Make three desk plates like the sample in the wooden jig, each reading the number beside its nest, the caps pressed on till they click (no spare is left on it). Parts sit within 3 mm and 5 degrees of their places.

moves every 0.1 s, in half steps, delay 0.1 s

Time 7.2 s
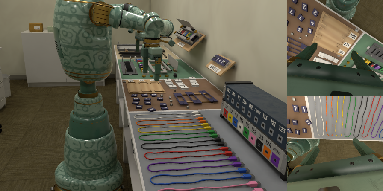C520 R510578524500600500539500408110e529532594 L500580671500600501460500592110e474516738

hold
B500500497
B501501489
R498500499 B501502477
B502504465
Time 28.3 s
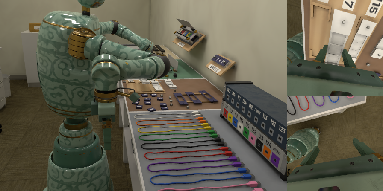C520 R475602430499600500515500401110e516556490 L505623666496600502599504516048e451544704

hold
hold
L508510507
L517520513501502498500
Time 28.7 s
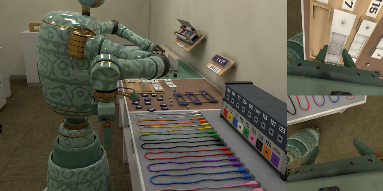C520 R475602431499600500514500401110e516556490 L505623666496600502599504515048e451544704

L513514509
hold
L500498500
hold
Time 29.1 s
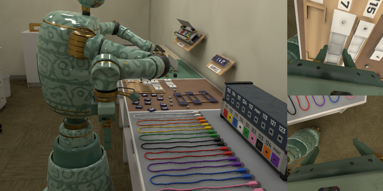C520 R475602431499600500514500401110e516556490 L507625668496600502599503515048e452545703

hold
L495502502
L492506503501500503500
L493518502
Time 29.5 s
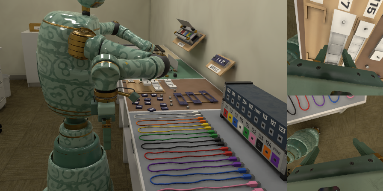C520 R475602431499600500514500401110e516556490 L507626668496600502599503515048e452545703

L497528501
L500532500
L498528499
L498520499
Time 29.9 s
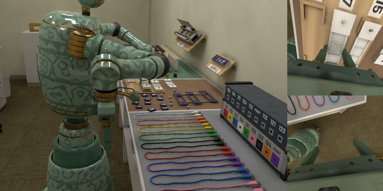C520 R475602431499600500514500401110e516556490 L507632668495600503599504515048e453547703

L500512500
L503506499
L501504496
L501504498500500496500
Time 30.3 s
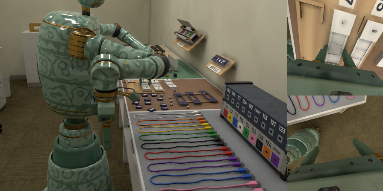C520 R475602431499600500514500401110e516556490 L507635668495600503599504515048e454549702

L498504499498500493500
L497504501498500493500
L499504502
hold
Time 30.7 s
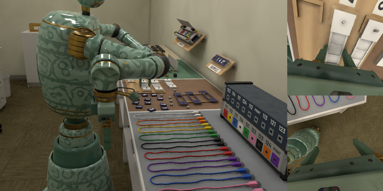C520 R475602431499600500514500401110e516556490 L507636668499600502599500514048e453550703

hold
hold
L498500499501500498510
L498500499501500498507
hold
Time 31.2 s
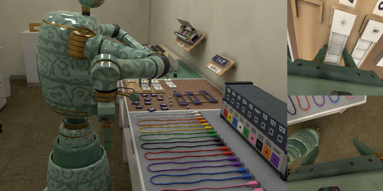C520 R475602431499600500514500401110e516556490 L507636668500600502599500515058e452550703

hold
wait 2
L500476500
L498454495500500500492
L487448472500504500500
